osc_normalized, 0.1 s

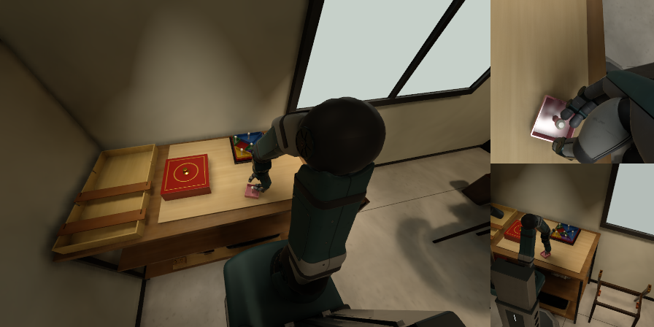R 430 23 97, 41 44 -80, -55 -58 -60, 23, tips 15 27 124, 24 66 126, 7 66 125. Base. Camera 16 156 731, 64 -14 -75, -22 -98 0

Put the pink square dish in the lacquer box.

[0.000, 0.000, -0.035, 0.000, 0.000, 0.000, 0.52, 0.000, 0.000, 0.000, 0.000, 0.000, 0.000, 0.000, 0.000, 0.000, 0.000, 0.000, 0.000]
